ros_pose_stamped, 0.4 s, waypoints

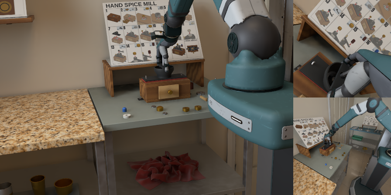R 78 -673 971, 1 0 -100, -1 -100 0, 76, tips 15 2 125, 21 93 125, 4 94 125. Base. Camera 504 750 1273, -23 -93 -28, -97 25 -5
pose: {position: {x: 0.0784, y: -0.6731, z: 0.9714}, orientation: {x: -1.000, y: 0.003, z: -0.004, w: 0.001}}
gripper: {position: 0.0760}
thumb: {thumb_x: 0.0149, thumb_y: 0.0024, thumb_z: 0.1247}
index: {index_x: 0.0212, index_y: 0.0931, index_z: 0.1255}
middle: {middle_x: 0.0038, middle_y: 0.0937, middle_z: 0.1253}
base: {forward: 0.0000, left: 0.0000, turn_left: 0.000}

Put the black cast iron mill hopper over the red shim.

pose: {position: {x: 0.0777, y: -0.6724, z: 0.9712}, orientation: {x: -1.000, y: 0.003, z: -0.004, w: 0.000}}
gripper: {position: 0.0779}
thumb: {thumb_x: 0.0150, thumb_y: 0.0002, thumb_z: 0.1246}
index: {index_x: 0.0215, index_y: 0.0954, index_z: 0.1255}
middle: {middle_x: 0.0038, middle_y: 0.0959, middle_z: 0.1253}
base: {forward: 0.0001, left: 0.0000, turn_left: 0.000}
